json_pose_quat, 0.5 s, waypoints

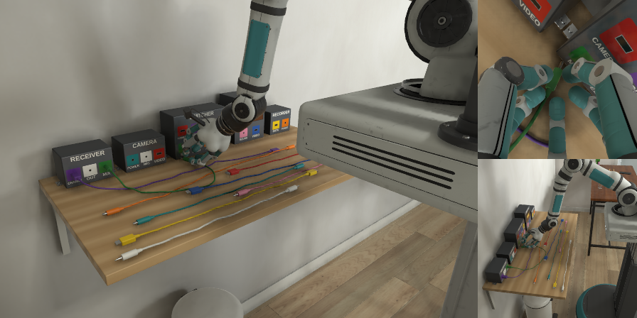R 682 65 953, 72 23 -66, 9 -97 -23, 26, tips 0 -21 146, 20 -6 147, 12 17 146, -13 17 147, -20 -7 147. Base. Camera -161 588 1336, 71 -59 -38, -63 -77 1
{"arm": {"position": [0.682, 0.065, 0.953], "rotation": [0.126, -0.911, 0.005, -0.393], "gripper": 0.026, "thumb": [0.000, -0.021, 0.146], "index": [0.020, -0.006, 0.147], "middle": [0.012, 0.017, 0.146], "ring": [-0.013, 0.017, 0.147], "little": [-0.020, -0.007, 0.147]}, "base": [0.000, 0.000, 0.000]}

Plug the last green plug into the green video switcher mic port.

{"arm": {"position": [0.685, 0.065, 0.940], "rotation": [0.126, -0.911, 0.005, -0.394], "gripper": 0.016, "thumb": [0.000, -0.017, 0.146], "index": [0.015, -0.005, 0.147], "middle": [0.009, 0.013, 0.146], "ring": [-0.010, 0.013, 0.147], "little": [-0.014, -0.005, 0.147]}}
